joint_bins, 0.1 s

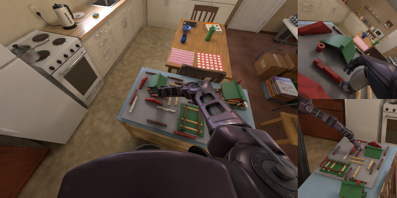R joints 64 17 -122 59 31 -44 111, 567 -125 880, 0 0 -100, 95 -32 0, 26, tips 12 20 105, 20 59 106, 5 59 105, -8 33 55, -18 32 50. Torso joints 882. Base. Head -2 60. Camera 119 -5 1587, 50 -2 -86, -4 -100 0

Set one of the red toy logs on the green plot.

126 126 128 124 128 130 128 84 128 128 128 128 128 128 128 128 128 128 128 128 128 128 128 128 128 128 128 128 128
